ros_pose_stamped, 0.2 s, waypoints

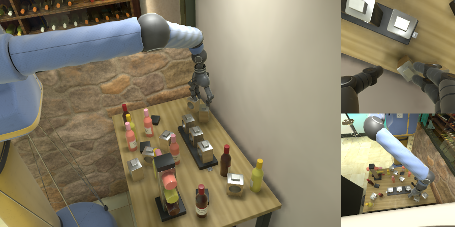R 937 11 181, 6 -1 -100, -31 95 -3, 63, tips 0 -44 177, 15 41 178, -15 42 178. Base. Camera 464 -1070 1010, 20 77 -61, 95 -31 -8
pose: {position: {x: 0.9372, y: 0.0112, z: 0.1808}, orientation: {x: -0.155, y: 0.988, z: -0.011, w: 0.027}}
gripper: {position: 0.0630}
thumb: {thumb_x: 0.0000, thumb_y: -0.0436, thumb_z: 0.1769}
index: {index_x: 0.0152, index_y: 0.0413, index_z: 0.1784}
middle: {middle_x: -0.0152, middle_y: 0.0424, middle_z: 0.1782}
base: {forward: 0.0000, left: 0.0000, turn_left: 0.000}

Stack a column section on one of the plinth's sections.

pose: {position: {x: 0.9420, y: 0.0191, z: 0.1747}, orientation: {x: -0.081, y: 0.996, z: -0.016, w: 0.043}}
gripper: {position: 0.0913}
thumb: {thumb_x: 0.0000, thumb_y: -0.0577, thumb_z: 0.1767}
index: {index_x: 0.0152, index_y: 0.0556, index_z: 0.1783}
middle: {middle_x: -0.0152, middle_y: 0.0565, middle_z: 0.1781}
